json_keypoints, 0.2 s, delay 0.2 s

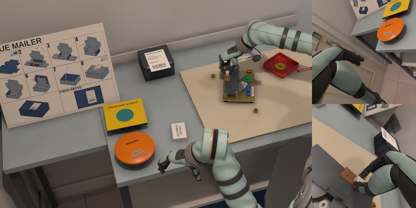R 431 -464 67, 0 0 -100, 97 24 0, 3, tips 13 29 104, 14 51 105, 5 38 53. L 391 102 194, 0 0 -100, -100 0 0, 81, tips 13 10 103, 18 -89 104, 3 -89 105. Base. Camera 83 775 1222, 33 -62 -71, -92 -39 -8
{"right": {"points": [430.9, -464.7, 186.8, 420.4, -466.9, 66.7, 442.3, -461.6, 66.8], "thumb": [12.9, 29.4, 104.4], "index": [13.6, 51.2, 105.4], "middle": [5.3, 37.8, 53.1]}, "left": {"points": [391.6, 102.2, 313.6, 341.1, 102.4, 193.7, 441.7, 102.3, 193.5], "thumb": [12.8, 10.3, 103.3], "index": [17.8, -89.0, 104.3], "middle": [3.4, -89.5, 105.3]}, "base": [0.0, 0.0, 0.000]}

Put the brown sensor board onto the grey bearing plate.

{"right": {"points": [430.5, -464.8, 186.7, 416.7, -467.9, 66.6, 445.2, -460.9, 66.7], "thumb": [12.8, 24.6, 104.4], "index": [13.6, 56.9, 105.4], "middle": [5.3, 37.9, 53.0]}, "left": {"points": [391.7, 102.4, 313.5, 341.3, 102.5, 193.5, 441.9, 102.5, 193.5]}, "base": [0.0, -0.1, 0.000]}
